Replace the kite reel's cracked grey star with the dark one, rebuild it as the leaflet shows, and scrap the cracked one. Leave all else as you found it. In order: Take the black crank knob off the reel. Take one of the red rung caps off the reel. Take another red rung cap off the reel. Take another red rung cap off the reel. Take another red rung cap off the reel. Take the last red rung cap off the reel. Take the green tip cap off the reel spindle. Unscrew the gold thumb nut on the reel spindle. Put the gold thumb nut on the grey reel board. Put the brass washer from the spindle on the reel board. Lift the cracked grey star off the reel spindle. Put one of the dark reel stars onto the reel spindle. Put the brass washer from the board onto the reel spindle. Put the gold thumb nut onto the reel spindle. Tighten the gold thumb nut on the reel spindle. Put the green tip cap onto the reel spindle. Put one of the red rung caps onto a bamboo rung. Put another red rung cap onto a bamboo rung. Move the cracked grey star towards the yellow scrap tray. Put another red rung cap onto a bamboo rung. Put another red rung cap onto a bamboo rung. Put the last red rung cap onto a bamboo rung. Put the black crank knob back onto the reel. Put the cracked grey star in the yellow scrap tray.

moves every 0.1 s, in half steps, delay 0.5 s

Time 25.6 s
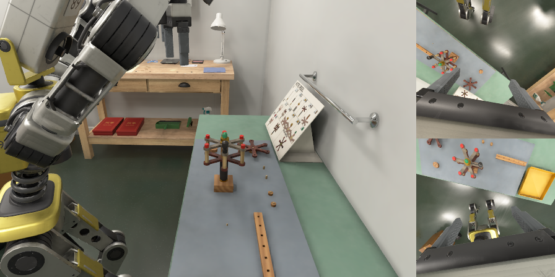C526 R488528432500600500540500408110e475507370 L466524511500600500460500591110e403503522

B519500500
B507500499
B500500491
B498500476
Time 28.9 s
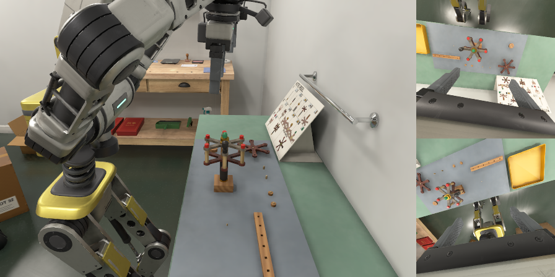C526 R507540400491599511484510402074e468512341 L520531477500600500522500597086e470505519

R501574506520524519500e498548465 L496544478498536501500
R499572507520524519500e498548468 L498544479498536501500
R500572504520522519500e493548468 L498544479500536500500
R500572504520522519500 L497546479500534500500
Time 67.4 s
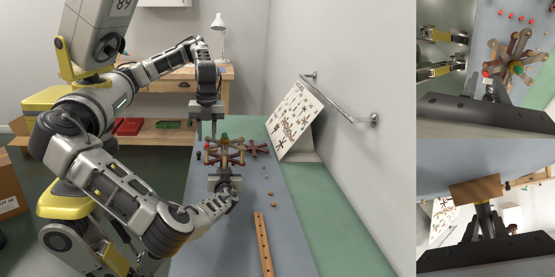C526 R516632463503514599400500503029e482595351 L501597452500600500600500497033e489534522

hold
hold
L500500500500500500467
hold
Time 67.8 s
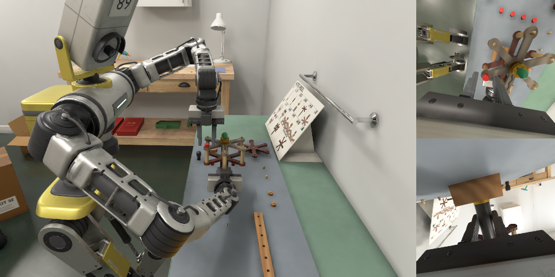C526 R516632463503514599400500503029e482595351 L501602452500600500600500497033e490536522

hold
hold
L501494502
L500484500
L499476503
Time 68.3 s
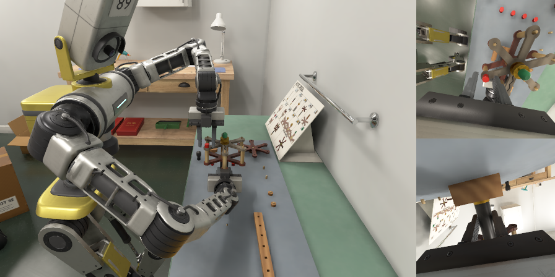C526 R516632463503514599400500503029e482595351 L501602452500600500600500497014e490536522

L499472507
L499478525
L494490547e473498545
L491498571e458504568
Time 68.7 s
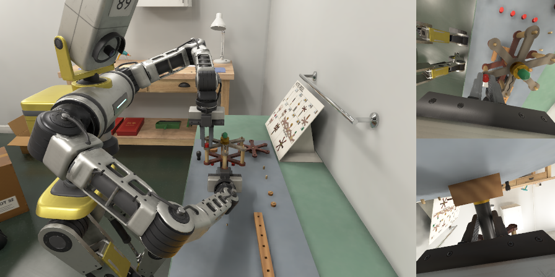C526 R517632463503514599400500503029e482595351 L501601452500600500600500497014e490536522

L490500592e442514582
L488500602e430522588
L485504605
L488514602
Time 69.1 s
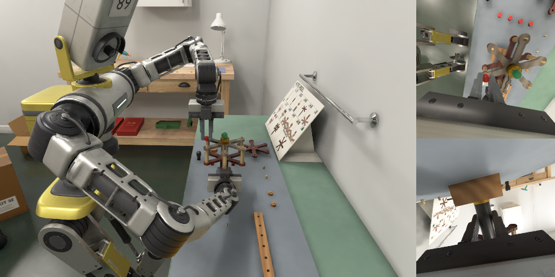C526 R516632463503514599400500503029e482595351 L500597457500600500600500497014e486535528

L490530597
L490550583
L492570564
L496588542
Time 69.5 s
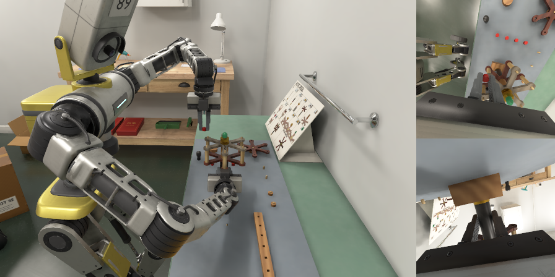C526 R516632463503514599400500503029e482595351 L497597479500600500600500497014e472539546

L499598521e492528506
L499604507e505520502
L501604502e519522493
L500600500e524524490
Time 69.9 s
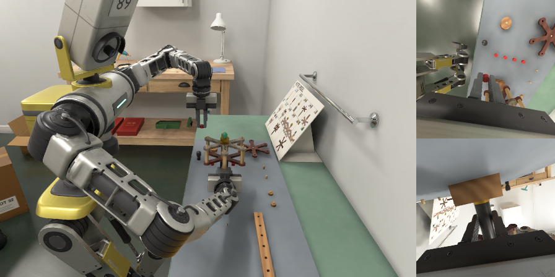C526 R516632463503514599400500503029e482595351 L495607496500600500600500497014e457549557

L500592500
L500574500
L500550500
L500532500
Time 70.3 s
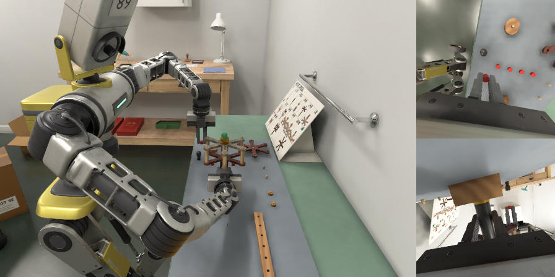C526 R516632463503514599400500503029e482595351 L495630499499600501600501497014e457555557

L500524500
L500516500
L500506500
hold
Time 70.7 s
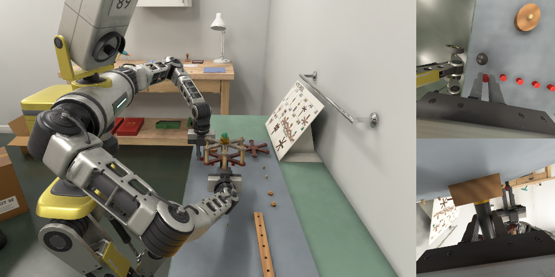C526 R516632463503514599400500503029e482595351 L495646499500600500600500497014e462560555

hold
hold
L500500500
hold
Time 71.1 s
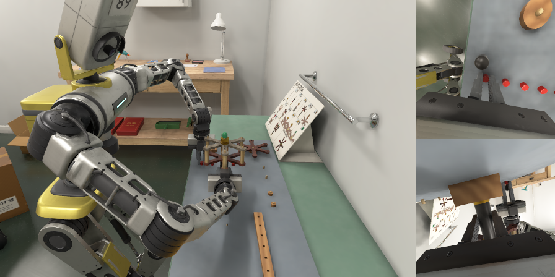C526 R516632463503514599400500503029e482595351 L495649499500600500600500497014e463561555

L500500500500500500519
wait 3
L500496500
L500482500
L500462500
L500436500
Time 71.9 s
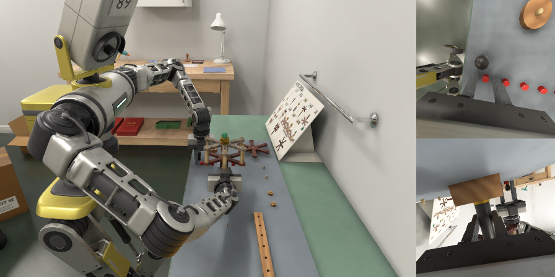C526 R516632463503514599400500503029e482595351 L495649499500600500600500497033e463561555

L500416500
L500404500
L500398500e478468509
L500396500
L501396497
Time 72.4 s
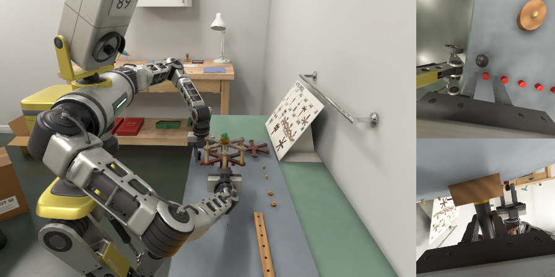C526 R516632463503514599400500503029e482595351 L495643499500600500600500497033e460559556

L503398492
L510402484
L520412468
L527426451e552450465
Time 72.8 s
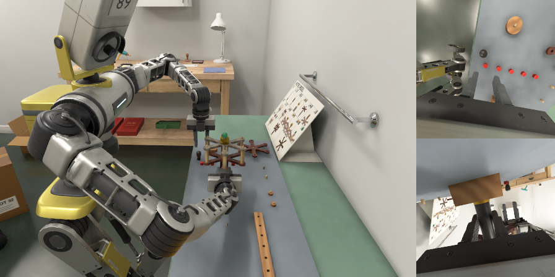C526 R516632463503514599400500503029e482595351 L495625499500600500600500497033e456554558

L535448431e567448451
L544466418e576454438
L548484412e577466431
L549494409e574474424
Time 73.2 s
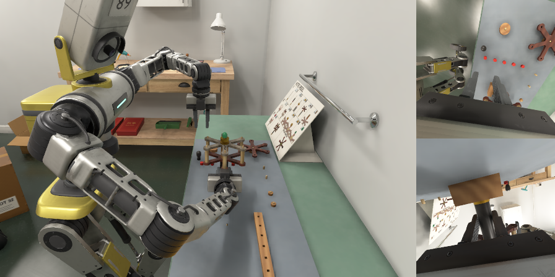C526 R516632463503514599400500503029e482595351 L496600497500600500600500497033e458546556

L546500413e565480424
L543500421
L533502441
L523502460
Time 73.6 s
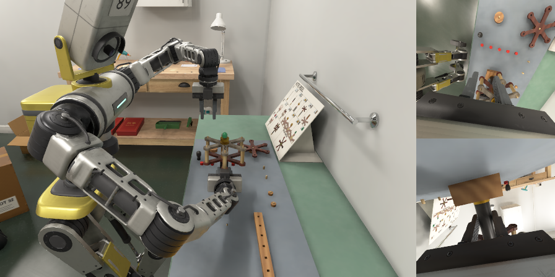C526 R516632463503514599400500503029e482595351 L505590482500600501600500497033e474536543

L511500481
hold
L500500500
hold
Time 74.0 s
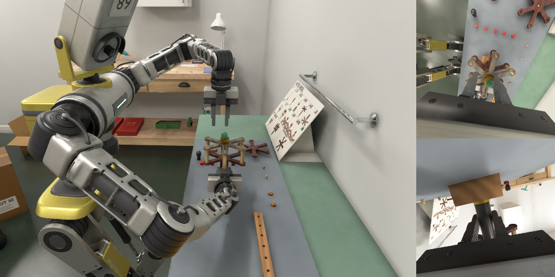C526 R516632463503514599400500503029e482595351 L514590464499600501600501497033e486533528

L500502500
L498518501
L498532501
L500534500
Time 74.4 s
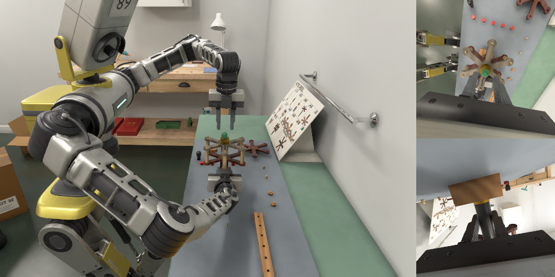C526 R516632463503514599400500503029e482595351 L516590460500600500600500497033e487533526

L500526500
L498514501
L500504500
hold
L500500500500500500467
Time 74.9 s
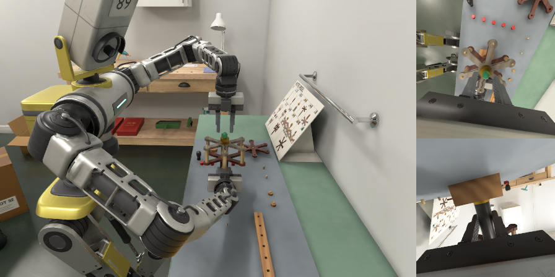C526 R516632463503514599400500503029e482595351 L516594460500600500600500497033e488536526

hold
hold
hold
L500498500
L500490500
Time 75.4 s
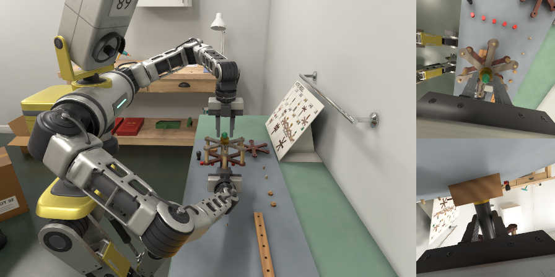C526 R516632463503514599400500503029e482595351 L516597460500600500600500497033e488537526

L500478500
L500468504
L497472513e487484511
L491482531e479490526
L484494553e469502546
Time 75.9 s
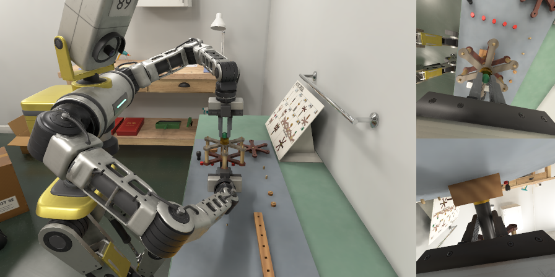C526 R516632463503514599400500503029e482595351 L516597460500600500600500497016e488537526

L480500577e454512565
L477500594e442518573
L473500600e432522576
L472502601e426526572
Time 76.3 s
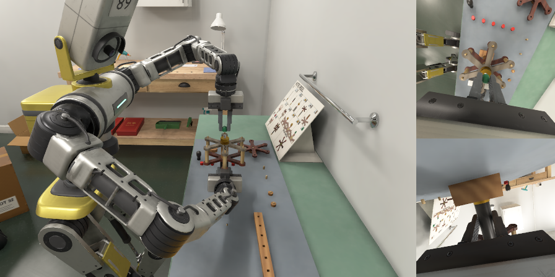C526 R517632463503514599400500503029e482595351 L515591463500600500600500497016e485534529

L473512600e424534564
L475524595e425536555
L480544581
L483562564
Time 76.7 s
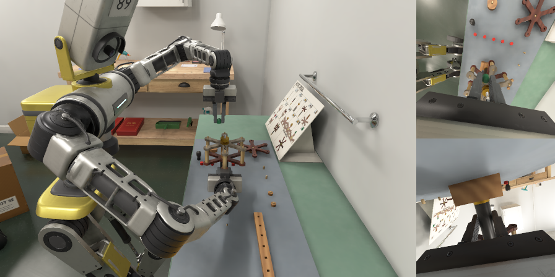C526 R517632463503514599400500503029e482595351 L510591482500600500600500497016e473538544

L486582545
L494594528
L497602513
L500604504
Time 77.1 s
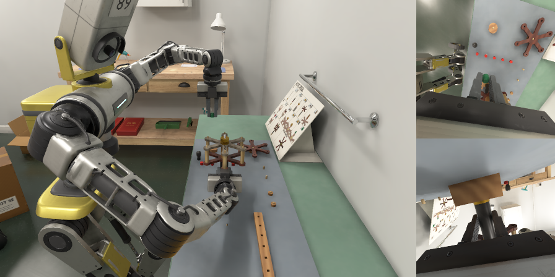C526 R517632463503514599400500503029e482595351 L505596502500600500600500497016e457546556

L500604500
L500602500e521514492
L500594500
L500580500
